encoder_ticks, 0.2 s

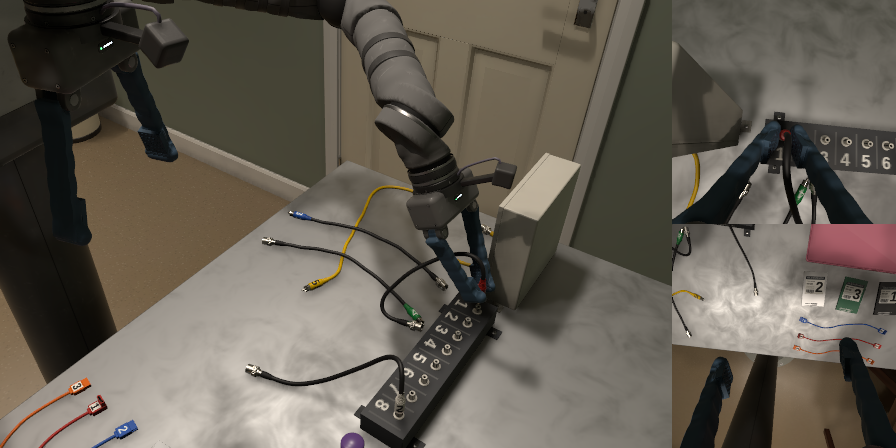R joints 115 37 -90 117 -103 116 -147, 400 -115 339, 0 0 -100, 16 -99 0, 124. L joints 76 40 -90 91 -143 70 -151, 681 194 74, 49 -9 -87, -18 -98 0, 10. Camera 803 -422 660, -38 68 -62, 87 49 0
3362,2470,1025,3382,872,3365,377,124,2914,2508,1027,3086,426,2850,335,10

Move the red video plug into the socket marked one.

3362,2470,1025,3382,872,3365,376,124,2909,2507,1026,3083,423,2844,338,0
